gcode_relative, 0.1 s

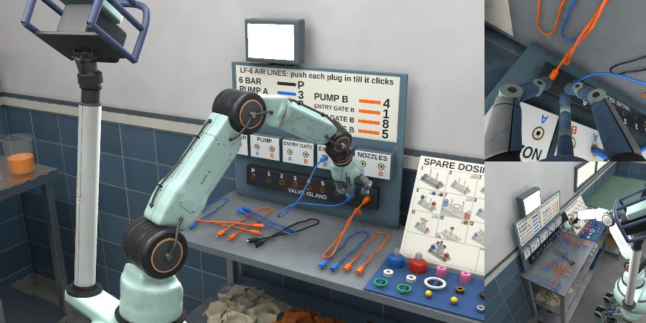R 680 -55 1009, 55 11 -82, -20 98 0, 16, tips 0 -32 146, 7 3 146, -8 4 147. Base. Camera -728 -995 1677, 67 67 -32, 70 -71 -3

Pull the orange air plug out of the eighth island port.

G91 G1 X5.9 Y-0.1 Z-6.3 A0.0 B0.0 C0.0 S15.0
